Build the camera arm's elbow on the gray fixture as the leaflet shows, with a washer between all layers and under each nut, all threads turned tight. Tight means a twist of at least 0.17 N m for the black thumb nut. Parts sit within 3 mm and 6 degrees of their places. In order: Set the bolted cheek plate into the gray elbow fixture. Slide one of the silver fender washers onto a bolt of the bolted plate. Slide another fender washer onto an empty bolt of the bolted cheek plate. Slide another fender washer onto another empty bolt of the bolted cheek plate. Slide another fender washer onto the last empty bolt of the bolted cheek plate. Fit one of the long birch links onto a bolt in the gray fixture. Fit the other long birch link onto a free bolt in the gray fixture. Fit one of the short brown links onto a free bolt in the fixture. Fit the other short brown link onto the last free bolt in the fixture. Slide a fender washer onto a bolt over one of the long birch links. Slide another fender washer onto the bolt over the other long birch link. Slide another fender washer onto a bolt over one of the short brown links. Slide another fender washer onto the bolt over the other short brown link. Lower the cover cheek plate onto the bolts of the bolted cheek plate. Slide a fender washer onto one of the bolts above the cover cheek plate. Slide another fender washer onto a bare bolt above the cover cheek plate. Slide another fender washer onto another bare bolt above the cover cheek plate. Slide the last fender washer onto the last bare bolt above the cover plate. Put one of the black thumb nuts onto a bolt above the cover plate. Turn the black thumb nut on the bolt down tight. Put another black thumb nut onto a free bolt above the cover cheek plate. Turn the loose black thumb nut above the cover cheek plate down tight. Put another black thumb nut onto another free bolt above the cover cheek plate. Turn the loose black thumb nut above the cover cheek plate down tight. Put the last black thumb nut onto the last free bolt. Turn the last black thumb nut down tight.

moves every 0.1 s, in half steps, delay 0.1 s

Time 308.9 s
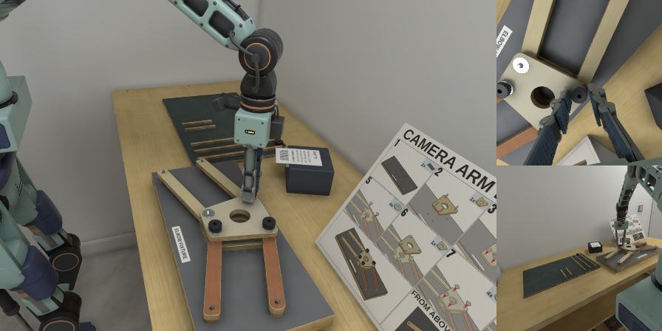C533 R507610400500600500515500599030e432499418

R500500500502392500500
R500500500500390498500
R500500502500388498500
R500500500500390500500
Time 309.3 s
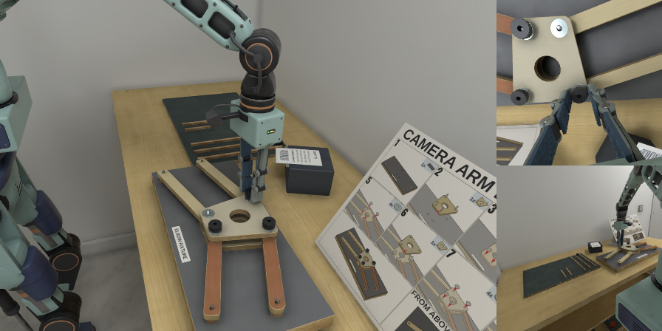C533 R507610400500600500437500578030e430499412

R500500498500390500500
R500500500502392500500
R500500500502390500500
R500500500500388500500
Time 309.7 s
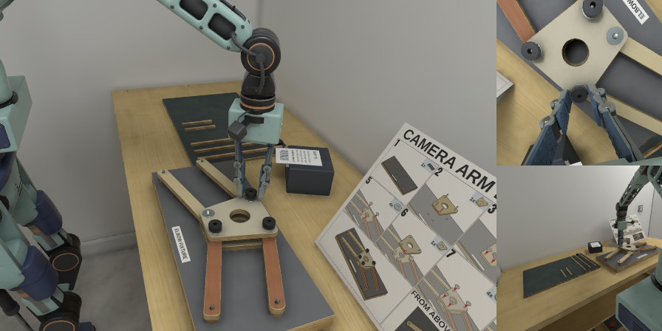C533 R507610400500600500400500507030e429500406

R500500500500404498485
R500500500500482500500
R500500500500566500500
R500500502500604500500
